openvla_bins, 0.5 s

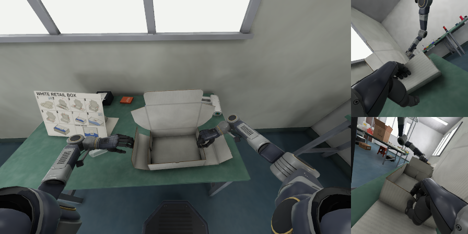R 150 181 692, -34 80 49, -92 -18 -35, 0, tips 17 38 104, 19 53 109, 6 45 62, -10 43 56, -21 42 50. L -262 177 644, 64 45 62, -76 50 42, 65, tips 15 -6 124, 21 -86 125, 4 -87 125, -13 -87 122, -27 -88 110. Base. Head 0 48. Camera 1448, 0 -67 -74

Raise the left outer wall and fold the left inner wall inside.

128 128 128 128 128 128 0 128 128 128 128 128 128 128 128 128 128 128 128 128 128 128 181 114 119 128 131 126 173 128 128 128 129 128 128 128 128 128 128 128 128 128 128 128 128 128 128 128 128
